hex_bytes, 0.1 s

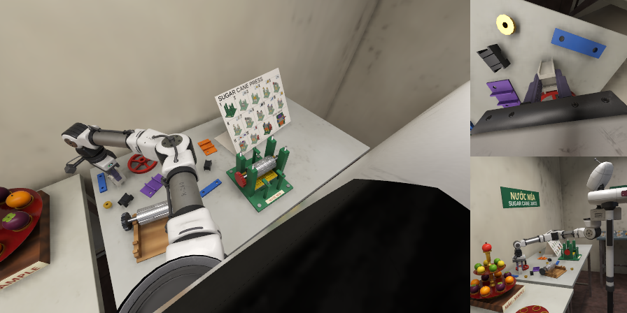R -495 611 429, 1 100 0, -89 1 46, 27. Base. Head -34 49. Camera 660, 0 75 66, 100 0 0

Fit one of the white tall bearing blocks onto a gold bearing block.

7E47BE7667FF7FF82BFE5800800800800800
